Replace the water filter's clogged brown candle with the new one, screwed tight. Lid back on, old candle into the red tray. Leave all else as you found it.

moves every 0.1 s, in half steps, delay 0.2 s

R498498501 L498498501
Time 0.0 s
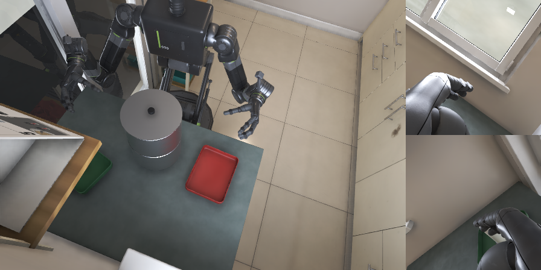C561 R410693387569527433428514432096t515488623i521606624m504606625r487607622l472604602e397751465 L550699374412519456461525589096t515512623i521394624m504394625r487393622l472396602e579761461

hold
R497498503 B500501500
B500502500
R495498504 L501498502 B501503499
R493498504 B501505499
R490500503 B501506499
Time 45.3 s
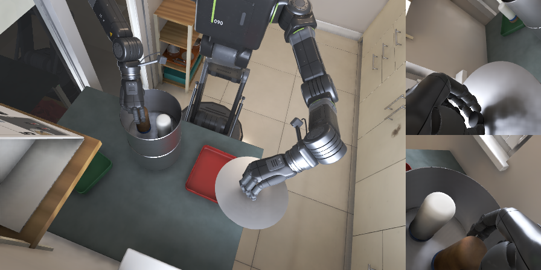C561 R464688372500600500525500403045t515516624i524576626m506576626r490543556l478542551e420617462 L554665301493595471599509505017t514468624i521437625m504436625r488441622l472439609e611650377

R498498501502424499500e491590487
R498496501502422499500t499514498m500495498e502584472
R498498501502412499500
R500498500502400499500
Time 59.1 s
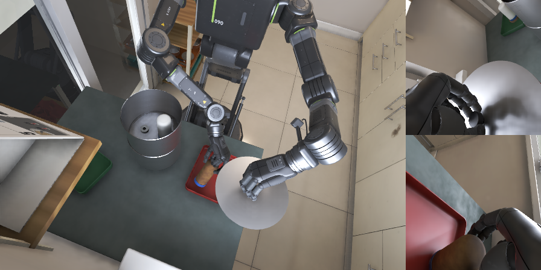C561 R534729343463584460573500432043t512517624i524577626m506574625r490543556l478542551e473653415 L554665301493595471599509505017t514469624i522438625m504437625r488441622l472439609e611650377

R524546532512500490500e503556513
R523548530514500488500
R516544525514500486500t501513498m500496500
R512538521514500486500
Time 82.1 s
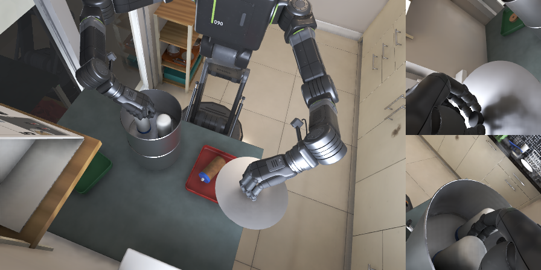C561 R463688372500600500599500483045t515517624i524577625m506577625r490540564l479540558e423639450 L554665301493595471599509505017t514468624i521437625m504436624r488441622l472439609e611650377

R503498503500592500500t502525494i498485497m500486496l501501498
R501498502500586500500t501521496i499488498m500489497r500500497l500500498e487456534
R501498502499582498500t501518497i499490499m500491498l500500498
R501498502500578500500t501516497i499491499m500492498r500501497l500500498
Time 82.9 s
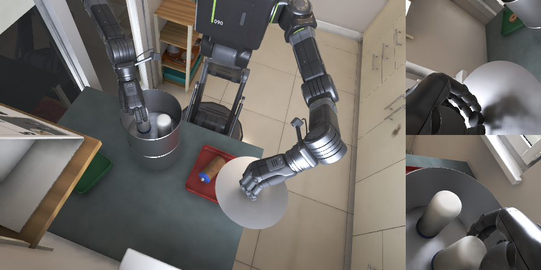C561 R464688372500600500517500402044t514517624i524576625m506576625r490541558l478541553e418626462 L554665301493595471599509505017t514468624i521437625m504436624r488441622l472439609e611650377

R501500502501602502500t502514498i499492499m500493498r500501499l500501499
R501498502501612502500t502516498i499491499m500492498r500502499
R501500502500616500500t501517497e558488414
R501500502500614500500
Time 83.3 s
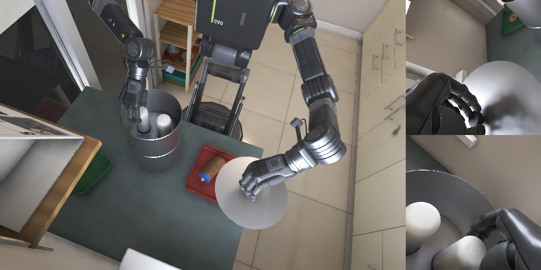C561 R464688372500600500455500411045t515517624i524576625m506576625r490542556l478542551e424623451 L554665301493595471599509505017t514468624i521437625m504436624r488441622l472439609e611650377

R501498502501614502500t502517497
R500500503503616500500t502516497m500493498e570510422
R500500503503616500500i499493499e578486431
R500500503502616499500e583470440
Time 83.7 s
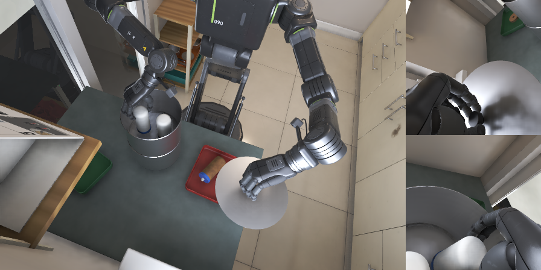C561 R464688372500600499404500471044t514516624i524576626m506576625r490543556l478542551e437623435 L554665301493595471599509505017t514468624i521437625m504436624r488441622l472439609e611650377

R500500503500616500500t503516498e582472449
R500498503500606500500e567490459
R501498502502588499500
R500498503500560497500
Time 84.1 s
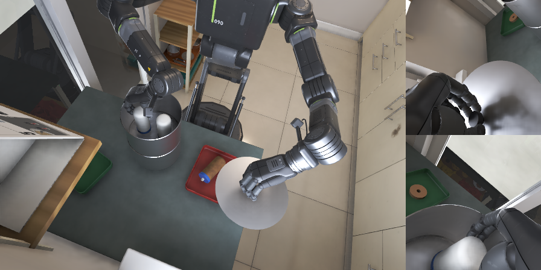C561 R463688372499600500413499549044t514516624i524576626m506576625r490543556l478542551e452618425 L554665301493595471599509505017t514468624i521437625m504436624r488441622l472439609e611650377

R500498503500530497500
Lt501485495m500504499
hold
hold
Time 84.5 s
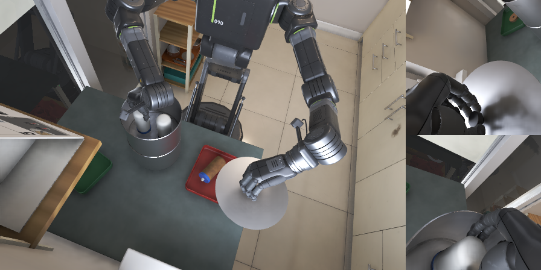C561 R464688372499600500435499576044t514517624i524576626m506576625r490543556l478542551e455620423 L554665301493595471599509505017t514468624i521437625m504436625r488441622l472439609e611650377

Rt502511498i499494499m500495499
Rt500504500i500498500m500498500
Rt500499500i500501500m500501500
R500500503499498498500t500499500i500501500m500501500
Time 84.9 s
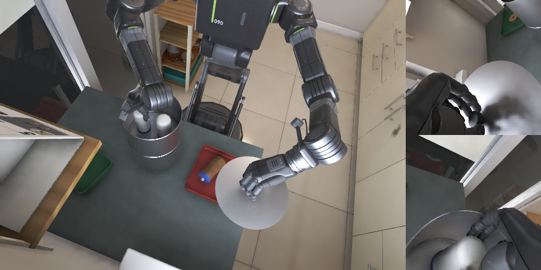C561 R464688372500600500435500576046t514516624i524577626m506577626r490543556l478542551e455620423 L554665301493595471599509505017t513468624i521437625m504436625r488441622l472439609e611650377

R500500503499486498500t500498500i500502500m500502500
R500498503500468500500t500498500i500502500m500502500
R498498504500436500500t500496500i500504500m500504500r500499501l500499501e487472516
R498498504500406500500r500499502
R498496504500390500500t501498500i499502500r500498506l500499504
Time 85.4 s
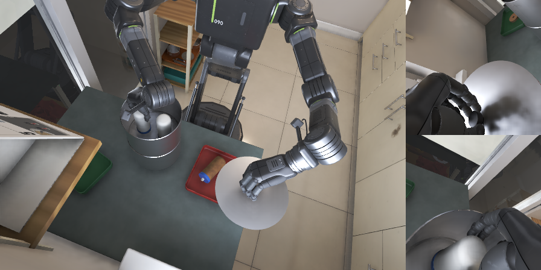C561 R464688372500600500424500565051t514514624i524579626m506579626r490543556l478542551e453618425 L554665301493595471599509505017t513468624i521437625m504436625r488441622l472439609e611650377

R498498504500388500500t501500500m501501500r500499504l501497505e451470547
R495498504499386498500m501501500l501498505
R497498503499388498500r500498503l501499504e438480563
R497498503499386498500r500498503
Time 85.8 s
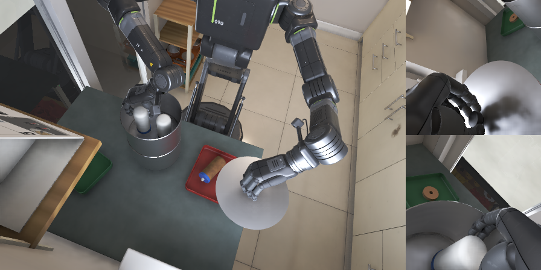C561 R464688372500600500400500494055t515511624i524582626m506581626r490541561l478539556e443611434 L554665301493595471599509505017t513468624i521437625m504436625r488441622l472439609e611650377

R500498503500386500500r500499503e431504574
R500498503499386498500l500500501e432510581
R500496503499388498500r500501502
R498496504499400498500
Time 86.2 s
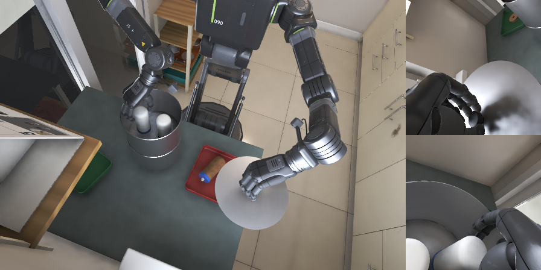C561 R464688372499600501436500423055t515512624i523582626m507582626r490539564l479539559e430610449 L554665301493595471599509505017t513468624i521437625m504436625r488441622l472439609e611650377

R498498501499412498500e466514550
R498500501499420498500
R499498498499426498500
R499496498499430498500e479546515
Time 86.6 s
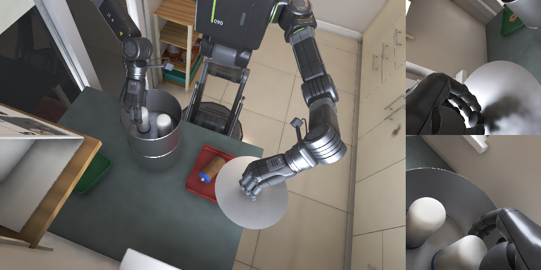C561 R464688373499600501499501400055t515512624i523582626m507582626r490540566l479539559e423613460 L554665301493595471599509505017t513468624i521437625m504436625r488441622l472439609e611650377

R500496500499434498500e477572509
R498498504499430498500e480590501
R497498503499424498500e491586489
R498498501500420500500e504582471 Lt503486496m500506498
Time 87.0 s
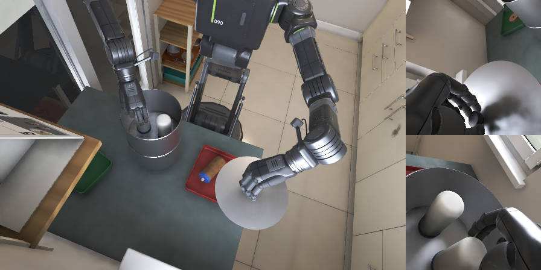C561 R464688372499600500546500411055t515512624i523582626m507582626r490540566l479539559e418626462 L554665301493595471599509505017t513468624i521437625m504436625r488441622l472439609e611650377

R501498502500410500500
R503500503500400500500
R503498500499406498500
R503498500500420500500
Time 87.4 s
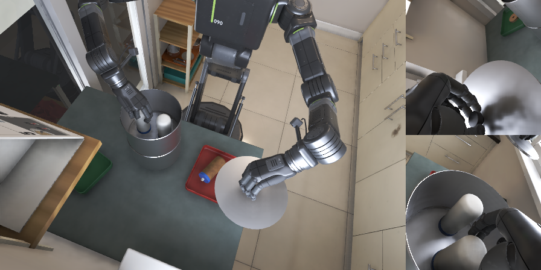C561 R463688372500600500588500453055t515512624i523582626m507582626r490540566l479539559e421639454 L554665301493595471599509505017t514468624i521437625m504437625r488441622l472439609e611650377

R501496502498450501500
R503496503498478501500
hold
hold
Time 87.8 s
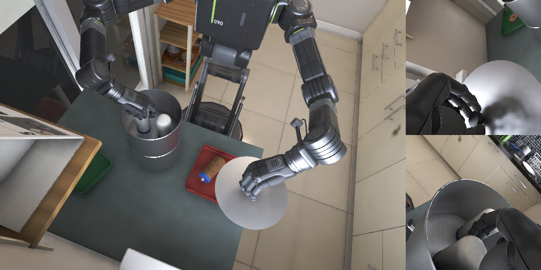C561 R464688372500600500600500498055t515512624i523582626m507582626r490540566l479539559e427641445 L554665301493595471599509505017t514468624i521437625m504437625r488441622l472439609e611650377

hold
hold
Rt500502500i500499500m500498500 Lt501485495
R500498503t500505500i500496500m500495500
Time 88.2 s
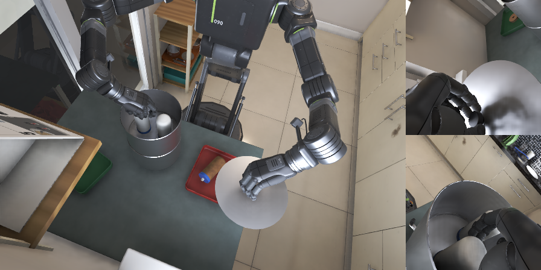C561 R464688372500600500600500499055t515512624i523582626m507582626r490540566l479539559e427640445 L554665301493595471599509505017t514468624i521437625m504437625r488441622l472439609e611650377

Rm500495500
R500498503500502500500t500504500i500495500m500495500e502492496
R500498503500514500500t500504499i500498499m500497499
R500498503500532500500t501516498i500493499m499492498r500500498l500501498
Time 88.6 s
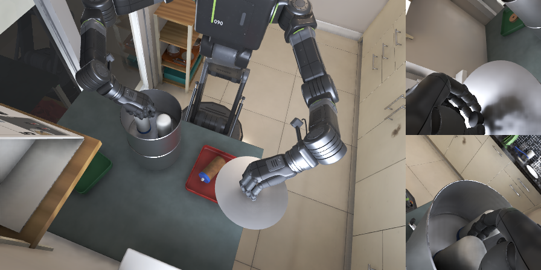C561 R464688372500600500600500498048t515515625i523578626m507577626r490540566l479539559e427640445 L554665301493595471599509505017t514468624i521437625m504437625r488441622l472439609e611650377

R500498503500564500500t502528494i499488498m499487496r500500497l501500497
R500498503500592500500t503531492i499486497m499485495l501501497
R501498504500600500500i498485497m500484495r500500497l501501498e465470567 Le494498500
R501498504499594498500t502528493i498486498m500485496r500500497l500500498
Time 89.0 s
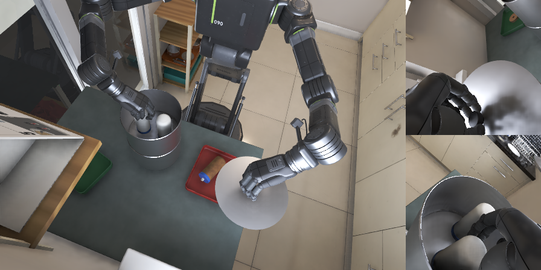C561 R463688372499600500591501458044t515518624i524577625m506576625r491540563l479539557e421639454 L554665301493595471599509505017t514468624i521437625m504437625r488441622l472439609e611650377

R501498502500588500500t502524495i499487498m500487497l500500498e485454539
R501498502500582500500t502521496i499489499m500489498r500500497l500500498
R503498503500578500500t502518497i499491499m500490498l500501498
R503498503500578500500t502515498i499493499m500492498r499501497l500501498e504468499
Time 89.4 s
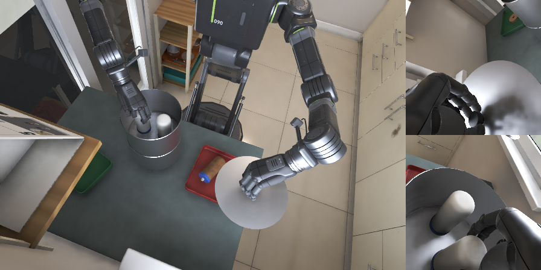C561 R463688372500600500549501413044t514517624i524576625m506576625r491540560l479540554e417630462 L554665301493595471599509505017t514468624i521437625m504437625r488441622l472439609e611650377

R503498503500578500500t503512498i499494499m500493498l500501498
R501498502500580500500t503511498i499495499
R501498502500586500500r500501499l500501499e523484457
R501498502501600502500t502514498i499493499r500502499
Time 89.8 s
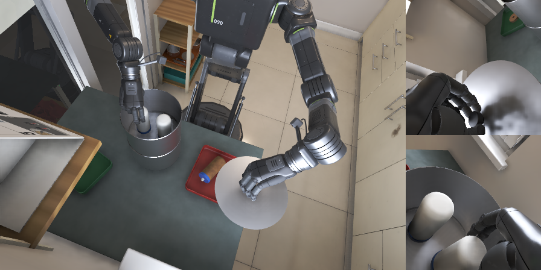C561 R463688372500600500497500400045t515516624i524577625m506576625r490541557l478541552e419625461 L554665301493595471599509505017t514468624i521437625m504437625r488441622l472439609e611650377

R501498502501612502500t502519497i499491499m500490498e551484418
R501498502501618502500t502521496i499490498m500489497
R501498502501616502500e567492412
R501498502501616502500m500490497
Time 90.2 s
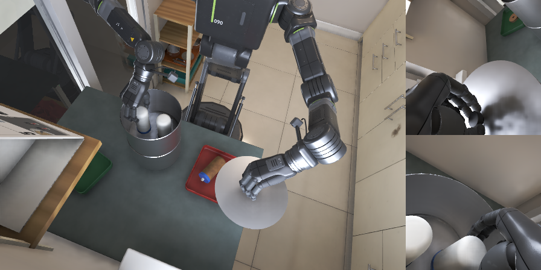C561 R463688372501600500430500428044t515516624i524576625m506576625r490542556l478542551e427623447 L554665301493595471599509505017t514468624i521437625m504437625r488441622l472439609e611650377

R501498502501614502500t503520497i498492499m500491498e570504425
R503498503503616500500e578488431
R501498502503616500500e583472440
R500498503503616500500t504518497i499492499e581476447
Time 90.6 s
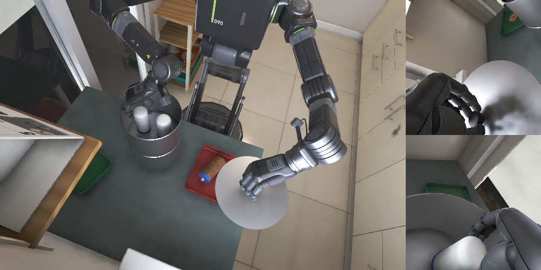C561 R464689372500600499400500500044t514517624i523576625m507576625r490543556l478542551e441622432 L554665301493595471599509505017t514468624i521437625m504437625r488441622l472439609e611650377

R500498503503606500500t504517497m500491498e567492459 Lt500485495
R500498503502590499500i499493499m500492498
R500498503500560500500t504516497
R500498503502530499500
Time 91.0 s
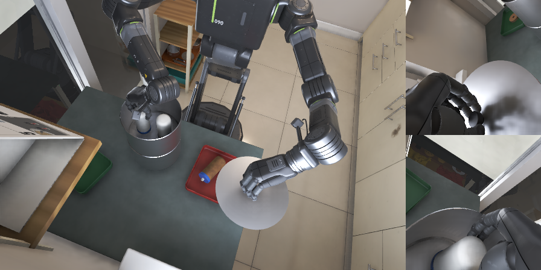C561 R464689372499600500426500567045t515517624i523576625m506576626r490543556l478542551e453619424 L554665301493595471599509505016t513468624i521437625m504436625r488441622l472439609e611650377

hold
Rt503517497i499492499m500491498
Rt503518497
Rt502514498i499494499m500493498
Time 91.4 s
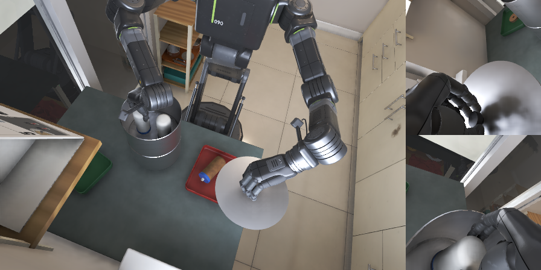C561 R464689372499600500435500576045t515517624i523576625m506576626r490543556l478542551e454621423 L554665301493595471599509505016t513468624i521437625m504436625r488441622l472439609e611650377

Rt501505500i500498500m500498500
Rt500499500i500501500m500501500
Rt500499500i500501500m500501500
R501498504500498500500t500498500i500502500m500502500 Lt502486495m501506497
R501498504500486500500t500498500i500502500m500502500
R500498503499468498500t500496500i500504500m500504500
R498498504499436498500t500497500e485472516
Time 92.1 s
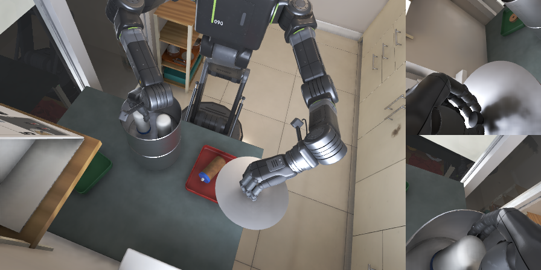C561 R464689372500600500432499574050t515514624i524579626m506579626r490543556l478542551e454620423 L554665301493595471599509505017t513468624i521438625m504436625r488441622l472439609e611650377

R498498504500406500500i500501500r500499502l500499501
R498496504500392500500r500497503l501498505
R498498504500388500500r500498506e451470547
R495498504499386498500
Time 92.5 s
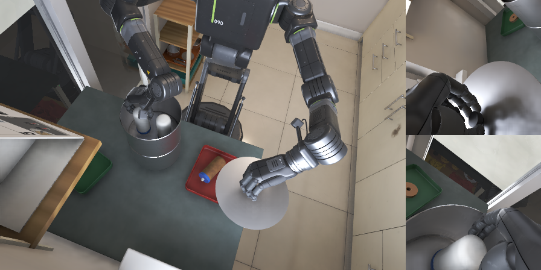C561 R464689372500600500403500524055t515511624i524582626m506581626r490541558l478541553e449614428 L554665301493595471599509505017t513469624i521438625m504437625r488441622l472439609e611650377

R498498504499386498500t500501500l500500502e438480563
R497498503499386498500
R500498503499386498500r500500502e431500577
R498498504499386498500l500500501
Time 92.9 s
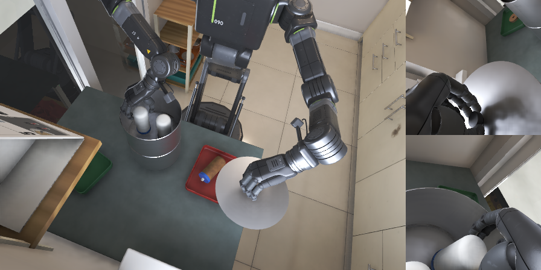C561 R464689372500600500415500447055t515511624i524582626m506582626r490540562l478540557e436610441 L554665301493595471599509505017t513469624i521438625m504437625r488441622l472439609e611650377

R500496503499388498500r500500502l500500501e441518576
R497498503497398500500r500500502l500500501
R498498501499412498500l500500501 Lt503485496
R498498501500420497500e479512534
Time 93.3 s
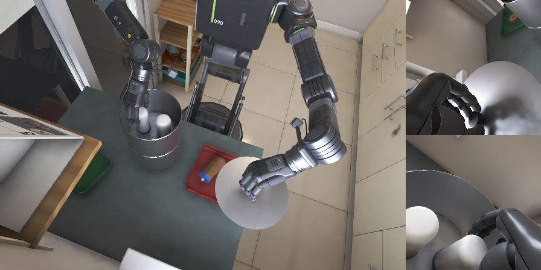C561 R464689372499600501478500403055t515512625i524582626m506582626r490540565l478540558e424613456 L554665301493595471599509505017t513469624i521438625m504437625r488441622l472439609e611650377

R500496500499428498500
R497496500497432500500l501499501e480540517
R498498501499432498500e477572509
R498498501499430498500e482584500
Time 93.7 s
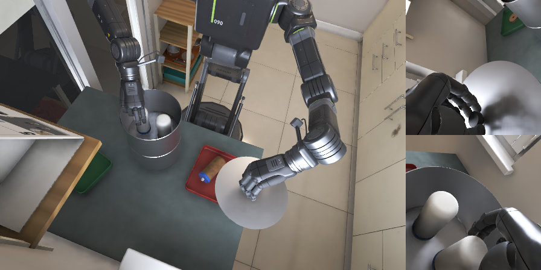C561 R464688372499600500530500405055t515512625i524581626m506582626r490540566l478540559e421617462 L554665301493595471599509505017t514469624i521438625m504437624r488441622l472439609e611650377

R498498501500424500500e493586485
R500498503500420500500e504582471
R500500503500410500500
R501500502500400500500
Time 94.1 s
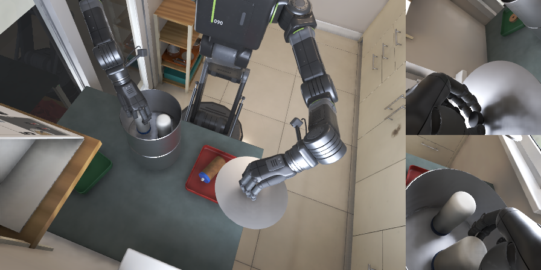C561 R463688372500600501574501432055t515512625i524581626m506582626r490540566l479539559e418634459 L554665301493595471599509505017t514469624i521438625m504437624r488441622l472439609e611650377

R503496500499404498500
R504496502499420498500
R503498503498450501500
hold
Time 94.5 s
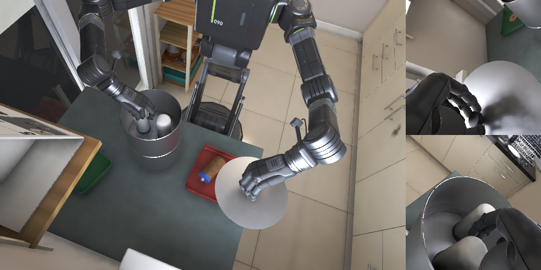C561 R463688372501600500599499490055t515512625i524581626m506582626r490540566l479539559e425640447 L554665301493595471599509505017t514469624i521438625m504437624r488441622l472439609e611650377

R500498503
R500496503500500500500
hold
hold
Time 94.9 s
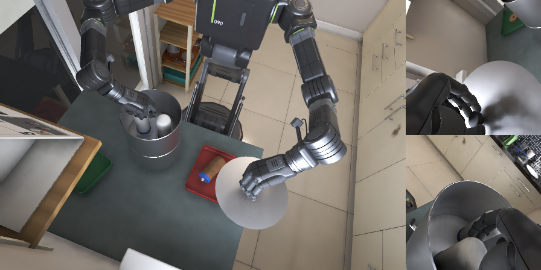C561 R464688372500600500600500499055t515512625i524581626m506582626r490540566l479539559e427640445 L554665301493595471599509505017t514469624i521438625m504437624r488441622l472439609e611650377

Rt500504500i500496500m500495500
Rt500505500i500495500
R500498503t500505500i500495500m500494500
R500498503500502500500t500503500i500499500m500499500
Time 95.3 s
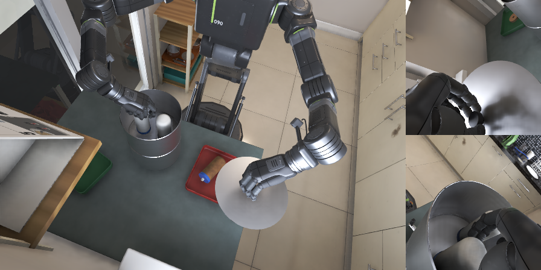C561 R464688372500600500600500499049t515514625i524578626m506578626r490540566l479539559e427640445 L554665301493595471599509505017t514469624i521438625m504437624r488441622l472439609e611650377

R500498503500514500500t501513498i500495499m500495498r500500498l500500499
R500498503500532500500t502524495i499490498m500489496r500500497l500500497e484494521
R500498503500564500500t503531492i499486497m500486495r500500497
R500498503498592501500t502527493i499487497m500487496r500500497l501501497
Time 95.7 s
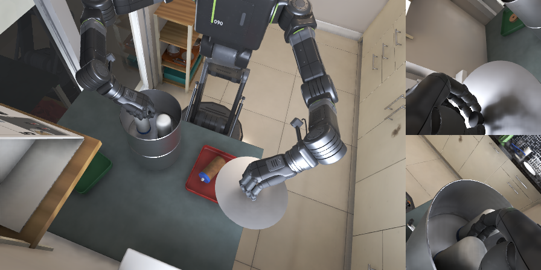C561 R463689372500600500599500489044t515517624i524576625m506576625r490540564l479539558e425640447 L554665301493596471599509505017t514469624i521438625m504437624r488441622l472439609e611650377

R501496504498602501500t502527493i498486497m500485496r500500497e463470568 Le495498497
R501496504500594500500t502524495i498487498m499486497r500500497l501501498
R503498503499586498500t502521496i498489499m499489498r500500497l500500498e487454534
R501498502500582500500t502518497i499491499m500490498l500500498
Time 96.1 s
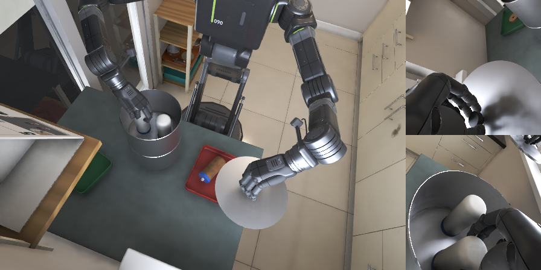C561 R463689372500600500572501431043t515517624i524576625m506576625r490540560l479540555e418635460 L554665301493595471599509505017t514469624i521438625m504437624r488441622l472439609e611650377

R500498503500578500500t502515498i499493499m500492498r500501498l500500498 Lt501485495m500505498
R501498504500578500500t502512498i499494499m500493498r500501498l500501498e508468494
R501498504501580502500t502511498
R501498504501582502500r499501499l500501499
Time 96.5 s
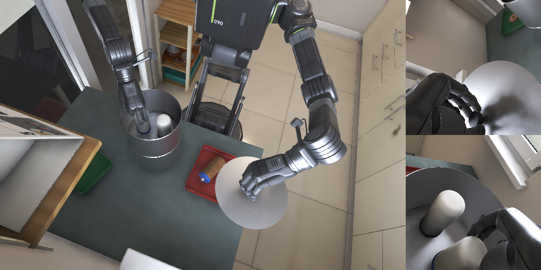C561 R464689372500600500524500403044t515517624i524576625m506577625r490541558l479540552e418627463 L554665301493595471599509505017t514468624i521438625m504437624r488441622l472439609e611650377

R500498503501590502500t502513498i499492499m500492498
R501498502501602502500t502517498i499490499m500490498r500502499e537484435
R501498502501612502500t502519497m500489498
R501498502501616502500i499490498e560484413
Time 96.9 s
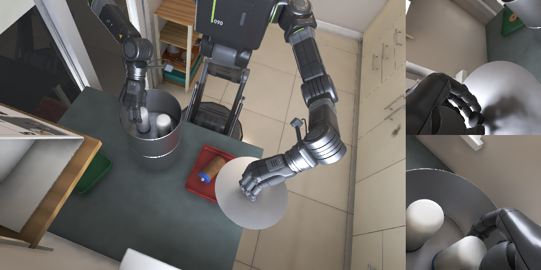C561 R464689372501600500462500407044t515517624i524576625m506576625r490542557l478541551e422624455 L554665301493595471599509505017t514468624i521438625m504437624r488441622l472439609e611650377

R500498503501616502500t502517497m500490498
R500498503503614503500t502515498i499492499m500492498
R503500503504614502500t501514498i499493499e573506422
R503500503504614502500t501514498m500493498e582482430
